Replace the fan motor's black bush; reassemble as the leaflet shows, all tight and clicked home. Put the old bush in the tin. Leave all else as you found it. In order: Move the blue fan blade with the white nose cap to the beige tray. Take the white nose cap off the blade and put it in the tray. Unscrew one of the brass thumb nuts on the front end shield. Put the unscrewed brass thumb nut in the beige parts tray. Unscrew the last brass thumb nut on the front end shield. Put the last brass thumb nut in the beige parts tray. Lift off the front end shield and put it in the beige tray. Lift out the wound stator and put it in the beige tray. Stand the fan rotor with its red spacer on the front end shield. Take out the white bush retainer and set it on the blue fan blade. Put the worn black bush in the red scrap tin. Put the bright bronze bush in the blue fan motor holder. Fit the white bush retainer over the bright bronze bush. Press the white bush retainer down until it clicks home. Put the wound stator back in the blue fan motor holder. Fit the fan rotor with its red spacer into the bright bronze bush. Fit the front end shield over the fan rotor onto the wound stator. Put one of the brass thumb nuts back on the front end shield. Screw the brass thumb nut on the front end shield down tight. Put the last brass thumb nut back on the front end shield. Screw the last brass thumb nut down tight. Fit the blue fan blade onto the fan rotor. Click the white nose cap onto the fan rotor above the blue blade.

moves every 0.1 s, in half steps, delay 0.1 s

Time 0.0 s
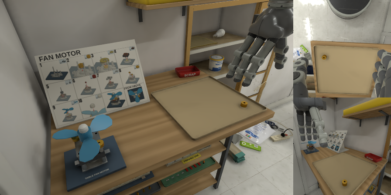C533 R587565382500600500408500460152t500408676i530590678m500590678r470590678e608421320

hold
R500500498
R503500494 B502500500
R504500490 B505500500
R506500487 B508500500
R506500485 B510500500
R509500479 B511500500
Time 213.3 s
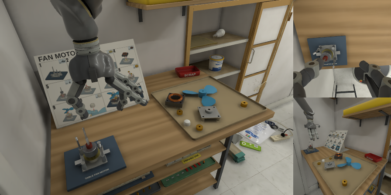C533 R460579356501600500595499533083t500445676i530625656m500552678r470621660e533455320

R455498452500486502500r500503497
R465502466500490500500
R476506476500494500500
R486508488500496502500r500503497
R495508493
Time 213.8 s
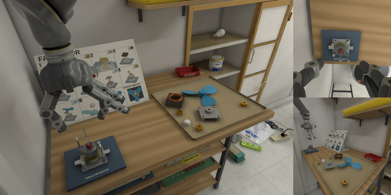C533 R451580347500600500591500541083t500445676i530624658m500552678r470619662e529459316

Ri500501499r500503497
Rr500503497
Rr500506494
hold
R500504502t500505500m500495500
R500514500
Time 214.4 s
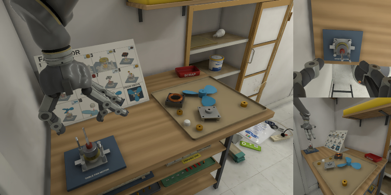C533 R451581347500600500591500541082t500446676i530623658m500551678r470619662e529460316

R500530500t500505500m500495500
R500546500t500505500m500495500
R502558500t500505500m500495500
R500566500t500505500m500495500
R500566500t500505500m500495500
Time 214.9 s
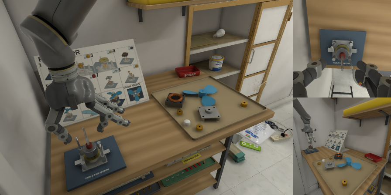C533 R451594347500600500591500541067t500453676i530623658m500544678r470619662e526468317

R500562500t500505500m500495500
R502550500t500505500m500495500
R502534500t500505500m500495500
R500518500t500505500m500495500
R500508500t500505500m500495500
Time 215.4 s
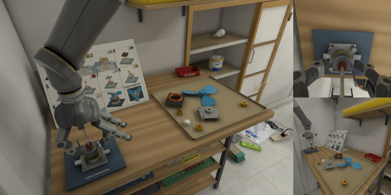C533 R451606347500600500591500541054t500459676i530623658m500537678r470619662e523477318

Rt500505500m500495500
Rt500505500m500495500
Rt500505500m500495500
Rt500506500m500495500
Rt500506500m500499500
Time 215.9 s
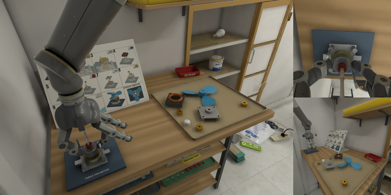C533 R451607347500600500591500541043t500465676i530623658m500531678r470619662e523477318

Rt500506500
Rt500505499i500501499m500492498r500505495
Rt500513496i500498502m500477493r500502498
Rt500521492i500494505m500464485r500498501
Rt500523491i500491507m500462484r500495504
Rt500524491i500490507m500462484r500495504
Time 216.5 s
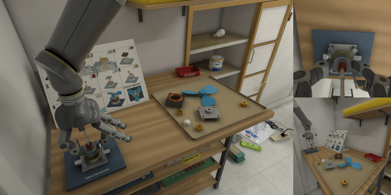C533 R451607347500600500591500541037t500469676i530621661m500529678r470617664e523477318

Ri500493505r500496503
hold
Ri500501499r500498502
hold
R500496502
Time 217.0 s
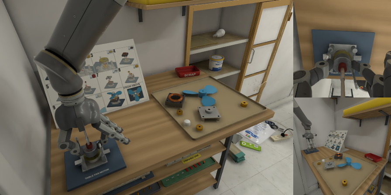C533 R451607347500600500591500541036t500470676i530606672m500529678r470610669e523477318

hold
hold
hold
R500490500
R500480500
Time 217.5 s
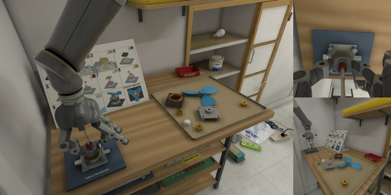C533 R451606347500600500591500541036t500470676i530603673m500529678r470608671e523476318

R502466500
R502450500
R500434500
R500428498
R502434498
